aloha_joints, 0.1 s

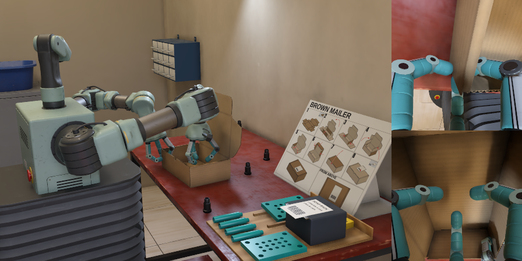R joints 102 0 -103 73 -104 96 75, 527 70 58, 1 2 -100, -83 56 0, 41, tips 0 -29 134, 25 14 136, -24 14 136. L joints 87 58 -86 124 -124 91 -11, 451 224 28, 21 -20 -96, 61 -74 29, 9, tips 0 13 130, 13 -7 132, -8 -4 129. Torso joints 181. Base. Camera -209 -1326 604, 45 86 -26, 88 -47 -3
[1.510, 1.019, -1.493, 2.170, -2.169, 1.594, -0.193, 0.06, 0.000, 0.013, 0.130, 0.013, -0.007, 0.132, -0.008, -0.004, 0.129, 1.788, 0.000, -1.798, 1.267, -1.807, 1.670, 1.310, 0.29, 0.000, -0.029, 0.134, 0.025, 0.014, 0.136, -0.024, 0.014, 0.136, 0.181, 0.000, 0.000, 0.000]

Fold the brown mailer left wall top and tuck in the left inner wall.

[1.501, 1.019, -1.491, 2.200, -2.183, 1.596, -0.146, 0.00, 0.000, 0.001, 0.121, -0.006, 0.003, 0.116, 0.007, 0.002, 0.117, 1.796, -0.009, -1.760, 1.264, -1.812, 1.652, 1.421, 0.33, 0.000, -0.032, 0.133, 0.026, 0.015, 0.133, -0.026, 0.015, 0.133, 0.181, 0.000, 0.000, 0.000]
